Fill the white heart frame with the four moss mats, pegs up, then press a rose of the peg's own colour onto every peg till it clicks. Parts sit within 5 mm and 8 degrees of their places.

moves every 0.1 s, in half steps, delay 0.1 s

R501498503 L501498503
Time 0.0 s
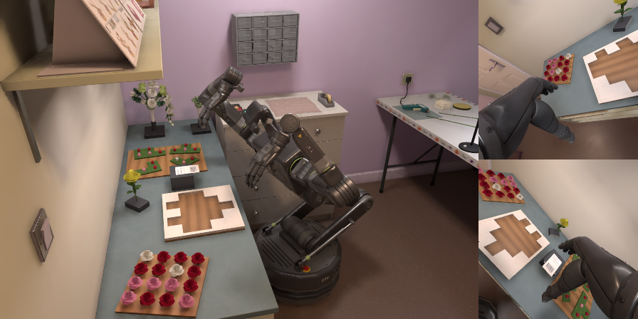C527 R469658638500600500413500451096t515488623i521606624m504606625r487607622l472604602e459650710 L515671539500600500587499549096t515512623i521394624m504394625r487393622l472396602e586678526

Rm500498500
Ri498500500m500481499r500489501l500498501
Ri496500500m500456485r500458494l502476507
Ri495500500m502445462r502437467l506446496
Rm502460457r503450448l507440468
Ri498500500m502483470l505462455
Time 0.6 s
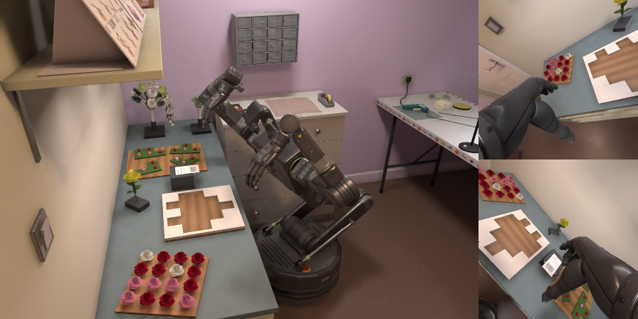C527 R469657638500600500413500451080t515488623i517606624m504560609r488561613l474576609e459650709 L515671539500600501587499549096t515512623i521394624m504394625r487393622l472396602e586678526

Rl501489465
Rm500499494l500500486
Rm500500495r500501495l500501494 L501496503
R503492504 L503490504
R506478506499500502500e505484503 L506476506499500502500e488492496
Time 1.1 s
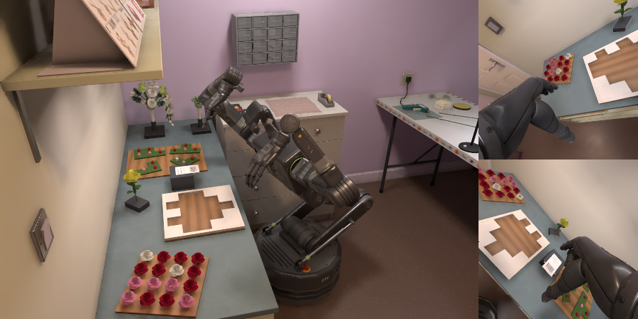C527 R469657638500600500413500451072t515488623i515605624m506543576r490539569l478538562e459650709 L515671539500600501587499549096t515512623i521394624m504394625r487393622l472396602e586678526

R510462507e508466506 L507460508e486480497
R510446507e510454507 L507446508498500504500e488464501
R507442508499500502500e505456498 L505440507e487456502
R502444505e505458496 L503442504e486456504
R499448502e505458498 L499448502e493456505
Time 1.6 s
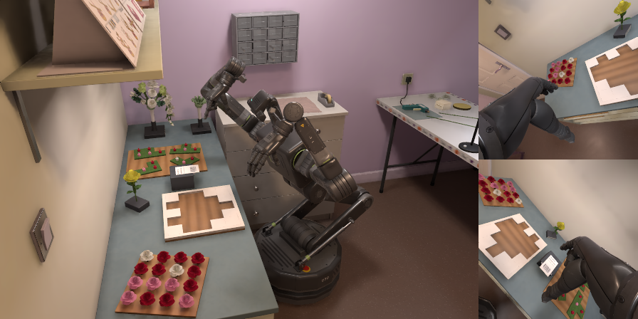C527 R471646639498600500413498451072t515488623i515606624m506544574r490540566l478539560e462642710 L517659540498600500587501549096t515512623i521394624m504394625r487393622l472396602e583672526

R497456501e504460500 L499456502e501458507
R499456502e504460500 L499456502e503456506
R501452503e506460501 L499452502e501454507
R501456503e506462501 L499454502e501456507
R499460502e504466502 L499458502e501460507
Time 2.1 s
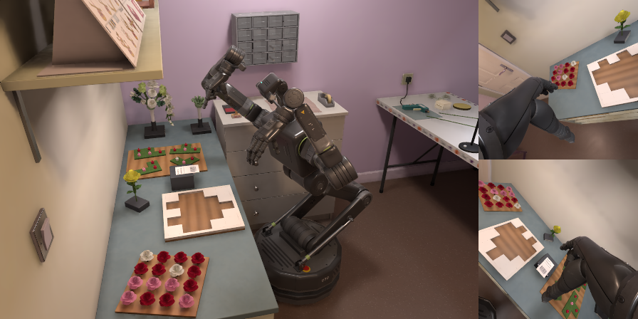C527 R471635639498600500413498451072t515488623i515606624m506544574r490540566l478539560e464631710 L517649540499600500587501549096t515512623i521394624m504394625r487393622l472396602e583660528

R497458501e504464500 L497456501e498460508
R497458501e506462501 L497458501e498460508
R497458501e506464501 L497458501501500498500e495460509
R496464500499500497500e504468500 L497462501e492466507
R496470500e502472501 L495470502e496470507
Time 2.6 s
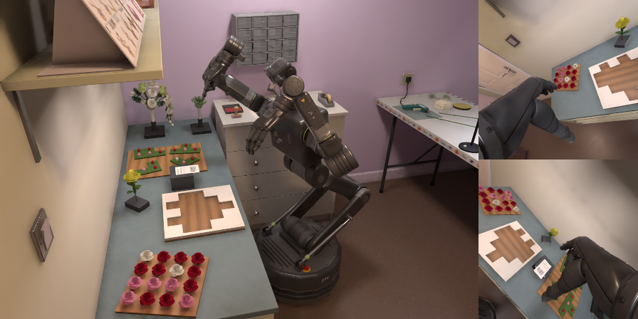C527 R470624638498600500413499451072t515488623i515606624m506544574r490540566l478539560e465621710 L516637540500600501587500549096t515512623i521394624m504394625r487393622l472396602e583650530

R493484501501500498500e501480503 L495484502498500499500e503480504
L497496501e504494502
R497502501
L501496503500500500500
hold
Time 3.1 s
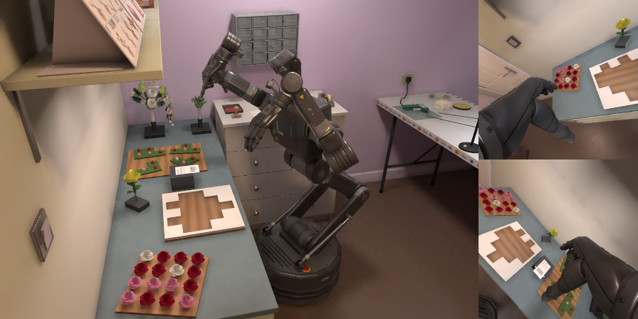C527 R469622638500600500413500451072t515488623i515606624m506544574r490540566l478539560e465617711 L515636539500600500587500549096t515512623i521394624m504394625r487393622l472396602e583646531

hold
hold
B500500507
B500500520
B500500537
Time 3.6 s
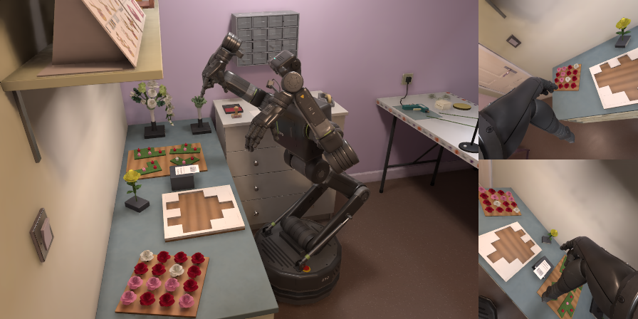C527 R469622637500600500413500450072t515488623i515606624m506544574r490540566l478539560e465617710 L517635539500600500587499550096t515512623i521394624m504394625r487393622l472396602e583646531

B500500551
B500500563
R503496504 B500500571
B500500574
B500500576
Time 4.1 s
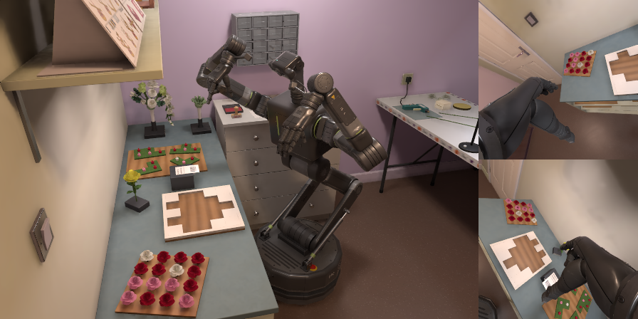C527 R477622616500600500425500434072t515488623i515606624m506544574r490540566l478539560e459617689 L544635530500600500575499566096t515512623i521394624m504394625r487393622l472396602e608646535

B500500573
B500500565
B500500554
B500500541
B500500525
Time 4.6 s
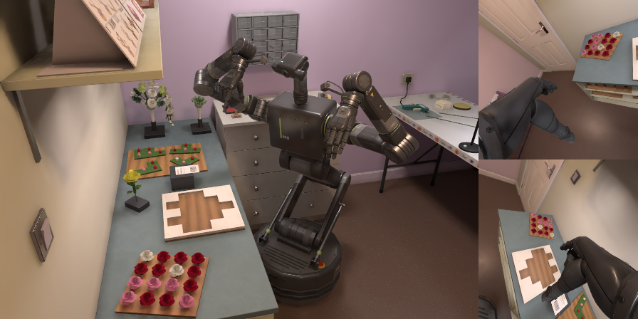C527 R491621596499600500441500419072t515488623i515606624m506544574r490540566l478539560e457617661 L574635526500600500559500581096t515512623i521394624m504394625r487393622l472396602e639646547

hold
hold
hold
hold
hold
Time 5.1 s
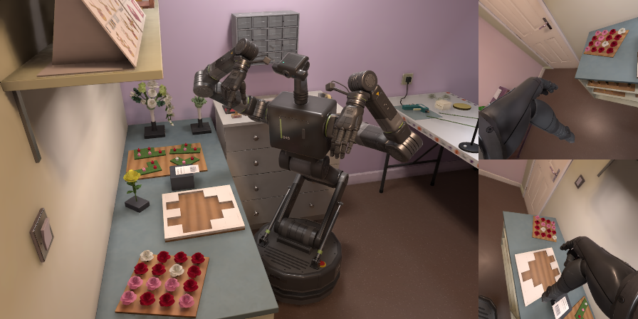C527 R493622593500600500445500417072t515488623i515606624m506544574r490540566l478539560e458617656 L580635527500600500555500583096t515512623i521394624m504394625r487393622l472396602e644646550

R482508513500506500500t500501500i500499500e489502521
R459522526500512500500t500506502i500494502e478502550
R431536545500522500500t500511501i500489501e468502581
R416546555498526499500t500515501i500485501e465506604
R408548557498528499500i500488500e471506609
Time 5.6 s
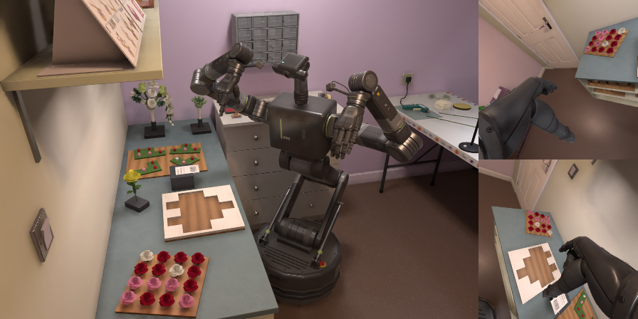C527 R484627598499600500436500423058t515496625i515596626m506544574r490540566l478539560e454618665 L580635526500600500555499583096t515512623i521394624m504394625r487393622l472396602e644646550

R406552556500530500500t500510500i500490500e478512604
R406552556500530500500t500512500i500488500e478528588
R407554559500530500500t500512500i500489500e476544575
R407552559500530500500t500510500i500489500e476552566
R408552562502530501500t500509500i500495500
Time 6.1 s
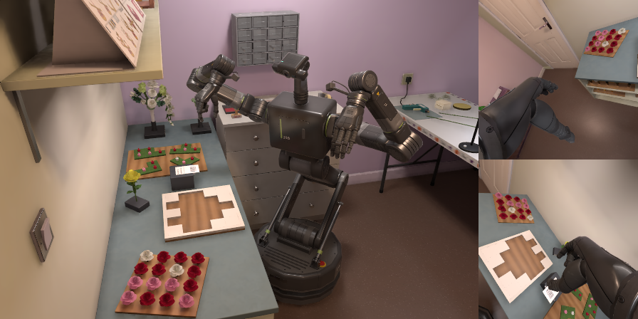C527 R463639611500600500420500439033t515513625i515579626m506544574r490540566l478539560e447623689 L580635527500600500555500583096t515512623i521394624m504394625r487393622l472396602e644646550

R411552564502530501500t500508500i500495500
R415552566499530502500t500501499i500494499 L501498503
R418554569499530502500t501513497i502481496m500500498r500500498l501501498
R418552572500530500500t500502499i500497499m501500500r500500499l500501500
R422552574502530501500t501515497i501489497m500500499r500500498l500500499
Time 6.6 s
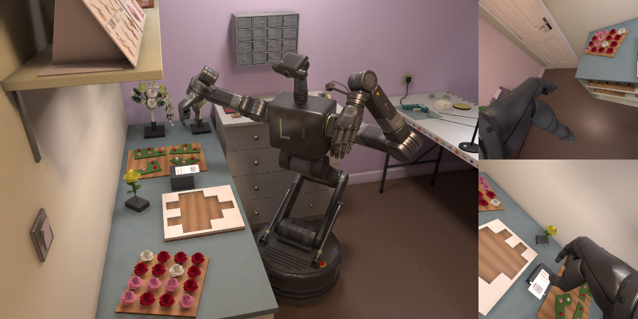C527 R441653627500600499407500462015t515524624i516566624m506543574r490540566l479539559e444638705 L580635527500600500555500583096t515512623i521394624m504394625r487393622l472396602e644646550

R424552575502530501500t499496501i498508502m500500501r500500501l500500501
R424554575502530501500
R423554577500530500500t499492502
R424554575499530502500
R423554577499530502500
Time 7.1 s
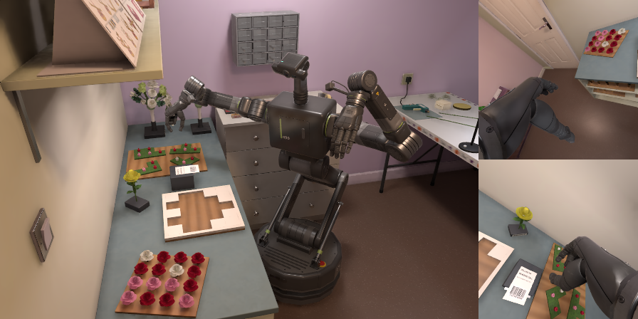C527 R419668648500600500401500490016t515525624i515568625m506543574r490540566l479539560e446653720 L580635527500600500555500583096t515512623i521394624m504394625r487393622l472396602e644646550

R425552576500530500500
R426552579500530500500
R428552579501530503500
R432552581501530503500e523530533
R435552583502530501500e522528530
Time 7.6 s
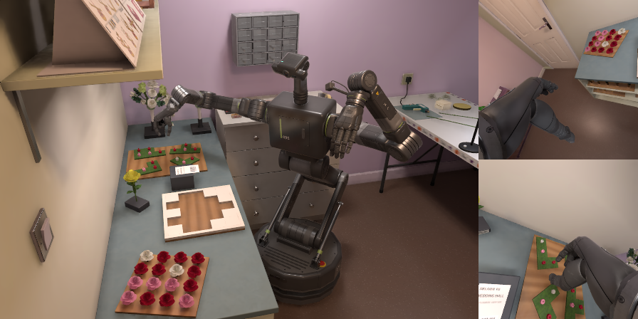C527 R400682667500600500401500516017t515524624i515569625m506543574r490540566l479539560e451662731 L580635527500600500555500583096t515512623i521394624m504394625r487393622l472396602e644646550

R436552586500530500500e523528526
R439552588500530500500e521520525
R440552591499530502500e518516521
R441552589501530503500e516512517
R440552591501530503500e509510509
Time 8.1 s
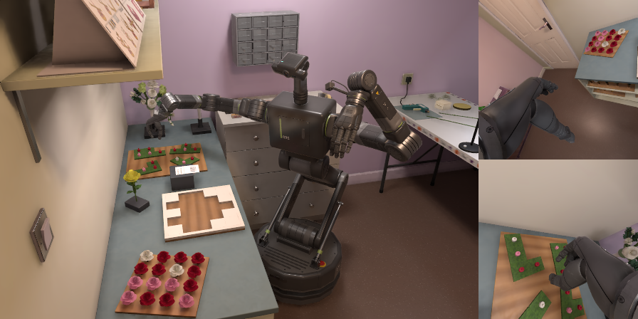C527 R385696689500600499409501541017t515524624i515569625m506543574r490540566l479539560e456668738 L580635527500600500555500583096t515512623i521394624m504394625r487393622l472396602e644646550

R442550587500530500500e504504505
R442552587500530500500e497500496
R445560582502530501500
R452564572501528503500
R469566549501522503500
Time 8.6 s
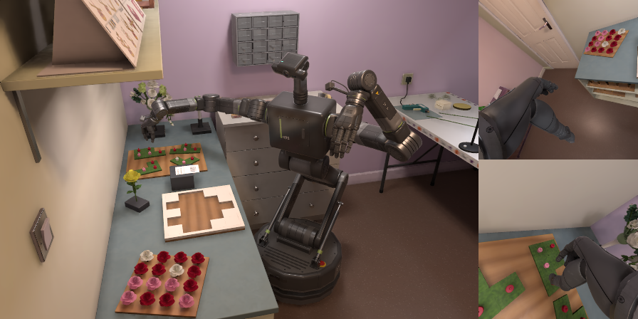C527 R370711711501600500422501563017t515524624i515569625m506543574r490540566l479539560e457669738 L580635527500600500555500583096t515512623i521394624m504394625r487393622l472396602e644646550

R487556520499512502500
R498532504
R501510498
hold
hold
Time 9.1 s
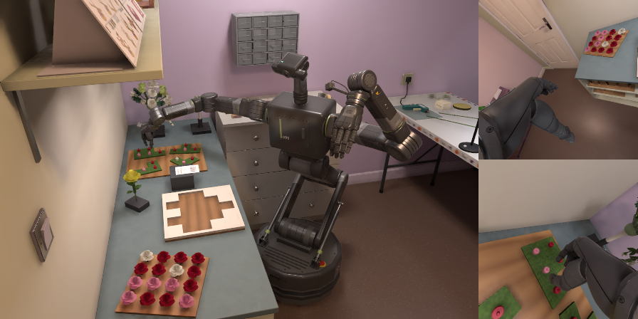C527 R367721716500600499427500569017t515524624i515569625m506543574r490540566l479539560e456667737 L580635527500600500555500583096t515512623i521394624m504394625r487393622l472396602e644646550

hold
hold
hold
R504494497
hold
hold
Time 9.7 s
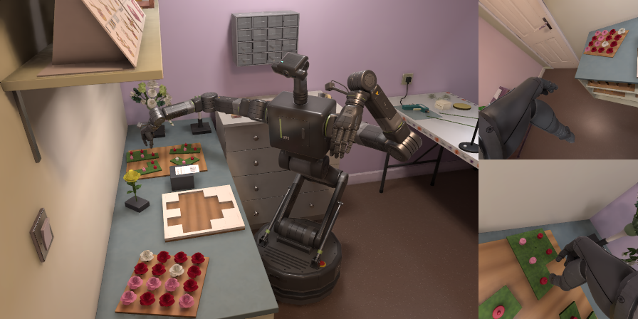C527 R367721716500600500427500569017t515524624i515569625m506543574r490540566l479539560e455667737 L580635527500600500555500583096t515512623i521394624m504394625r487393622l472396602e644646550

hold
R485496485
R467496469
R457496457
R460498460
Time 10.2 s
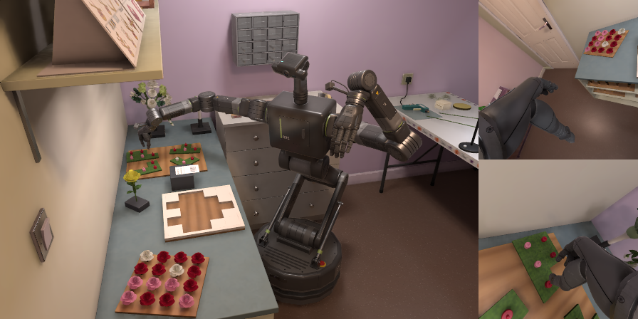C527 R363721712500600499427500569017t515524624i515569625m506543574r490540566l479539560e453665733 L580635527500600500555500583096t515512623i521394624m504394625r487393622l472396602e644646550

R476496473
hold
R502496501
hold
hold
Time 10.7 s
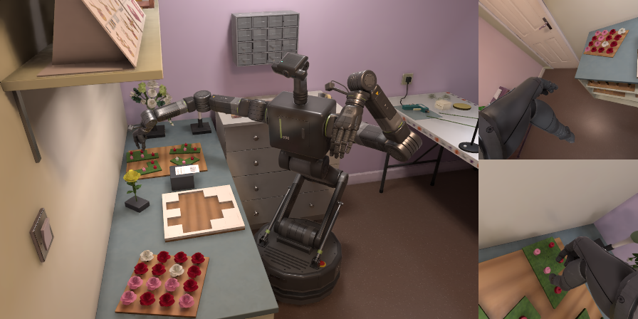C527 R358721708500600499427500569017t515524624i515569625m506543574r490540566l479539560e448662725 L580635527500600500555500583096t515512623i521394624m504394625r487393622l472396602e644646550

hold
R504512500502500501500
R504528502
R504540502
R500538500t500504500i500497500
R503530499t500506500i500495500
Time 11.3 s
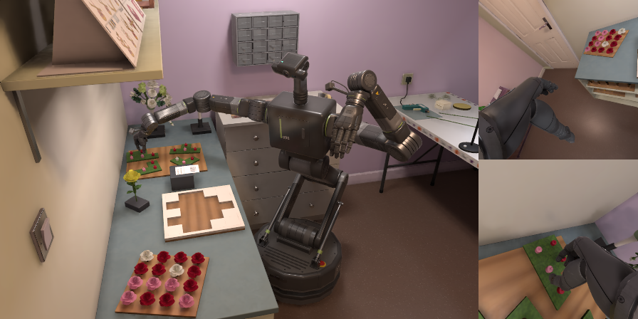C527 R358726708500600500427500569017t515524624i515569625m506543574r490540566l479539560e447662724 L580635527500600500555500583096t515512623i521394624m504394625r487393622l472396602e644646550

R502520501t500506500i500495500
R503508499t500505500i500495500
Rt500504500i500495500
Rt500504500i501494500
R502496501t500505500i500499500
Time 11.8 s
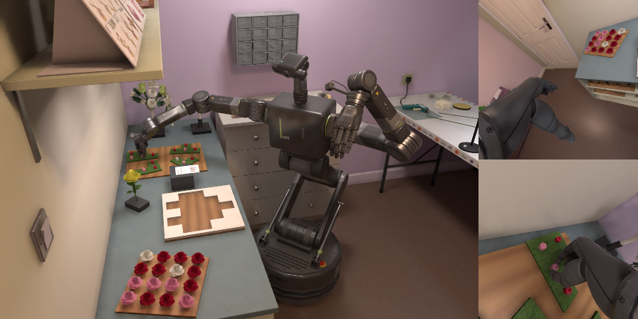C527 R358731708500600500427500569006t515532625i515562626m506543574r490540566l479539560e447662723 L580635527500600500555500583096t515512623i521394624m504394625r487393622l472396602e644646550

Rt500503499i500496499
Rt501507497i501492497m500500498r500500498l500500498
Rt501510496i502488496m500500497r500500497
Rm500500497r500500497l501500497
Rm500500497r500500497
Rm500500497r500500497l501501498
Rm500500497r500500497l500500498
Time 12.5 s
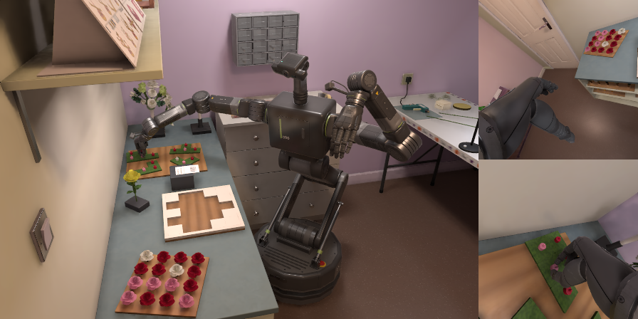C527 R358731708500600500427500569003t515533624i516560625m506544571r490540563l479539557e447662723 L580635527500600500555500583096t515512623i521394624m504394625r487393622l472396602e644646550

hold
Rm500500497r500500497l500500498
hold
Rm500500497r500501497l500501498
R504488502
R504472502m500500497l500501498
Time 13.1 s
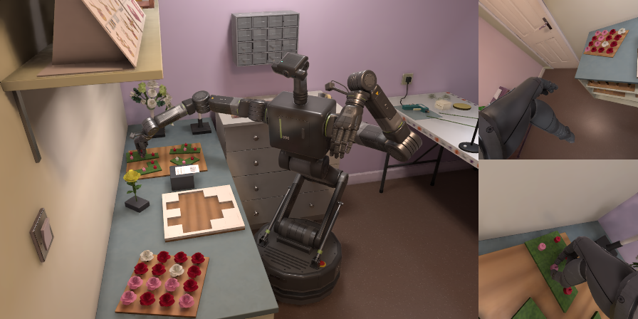C527 R358731708500600500427500569004t515533624i516560625m507544566r491540558l479540553e447662723 L580635527500600500555500583096t515512623i521394624m504394625r487393622l472396602e644646550

R503446499500498500500m500501498r499501499
R503422499500492500500
R507404490500482500500
R517404477500472500500i500498499r500502499l500501500
R526412460500462500500t500502500
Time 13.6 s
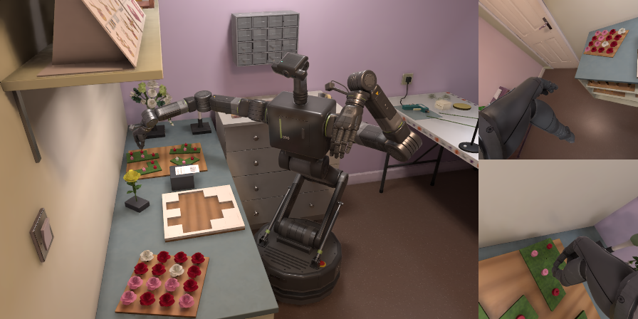C527 R359717707500600500424500565000t516540622i517552623m507545563r490542556l478541551e449662727 L580635527500600500555500583096t515512623i521394624m504394625r487393622l472396602e644646550

R534424445500460500500t499497503i499503503m499499511r500498510l501498508
R538428437500458500500t499498503
R540432433500458500500t500501502i500500502
R539432435500458500500t500505500i500495500m500500503
R534442445501466498500t501505498i501494498
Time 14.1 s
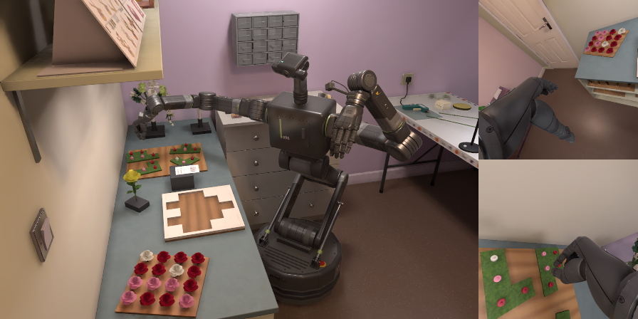C527 R366698694499600500406499535000t515538625i516555626m506544573r490540565l479539559e452664733 L580635527500600500555500583096t515512623i521394624m504394625r487393622l472396602e644646550

R520466467501480498500t501509497i502490497m500500498r500501498l500500498
Rt500507498i501493498m500500497r500500497
Rt500505499i500498499m500500497r500500497l500500497
R502498501500500500500l500500499
Ri500499500
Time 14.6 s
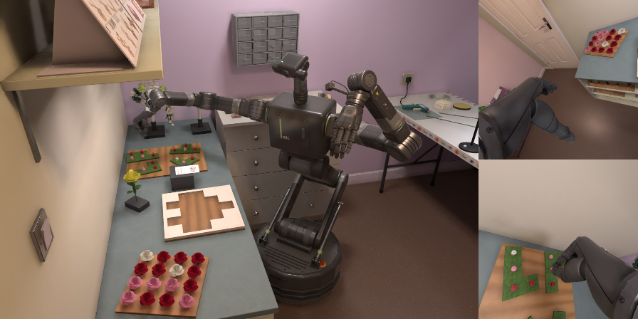C527 R370691687500600501402500520000t515540625i517550625m506544572r490540564l478539557e452663732 L580635527500600500555500583096t515512623i521394624m504394625r487393622l472396602e644646550

Rt500503499i500501500m500500501r500500501l501500501
Rm500500502r500500502l501500502
Rt501506498i501498499
Rt500504499i501500500
Rt500503499i500501500r500500501
Rm500500501l500500501
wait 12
Ri500502500
hold
R502496501t500503499
R495496513500506500500t500500499i499505501
R485496528500514500500t500491500i498513502
